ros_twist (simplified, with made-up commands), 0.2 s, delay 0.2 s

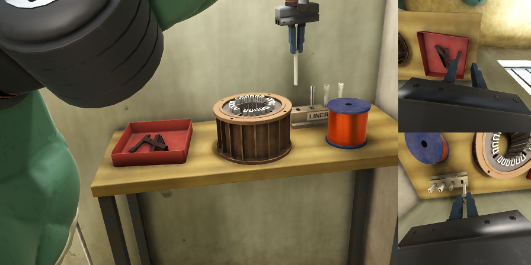R 831 -496 249, 1 0 -100, -32 95 0, 10. L 616 7 208, 0 0 -100, 0 100 0, 30. Base. Camera -243 -417 492, 89 19 -42, 17 -98 -10

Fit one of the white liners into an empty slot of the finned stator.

right_twist: {linear: {x: -0.238, y: 0.111, z: 0.000}, angular: {x: -0.04, y: -0.02, z: 1.10}}
right_gripper: {position: 0.008}
left_twist: {linear: {x: 0.000, y: -0.004, z: 0.000}, angular: {x: 0.00, y: 0.00, z: 0.00}}
left_gripper: {position: 0.030}
cmd_vel: {linear: {x: 0.000, y: 0.000}, angular: {z: 0.00}}
